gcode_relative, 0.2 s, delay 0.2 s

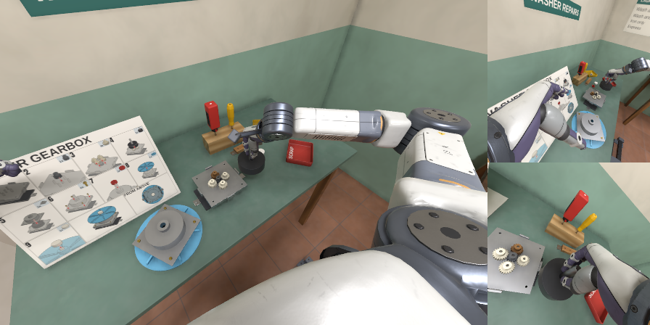R 499 -269 151, 0 0 -100, 99 -11 0, 7, tips 15 35 124, 24 57 126, 6 59 125, -10 42 56, -22 42 51. L 478 279 328, -32 -66 -68, -87 49 -7, 96, tips 15 12 123, 21 -106 124, 4 -106 125, -13 -107 122, -28 -104 102. Base. Head -28 48. Camera 119 -37 600, 59 -31 -74, -47 -88 0

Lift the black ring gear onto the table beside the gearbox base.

T1 G91 G1 X-1.1 Y-13.6 Z-32.8 A0.0 B0.0 C-1.9 S0.0
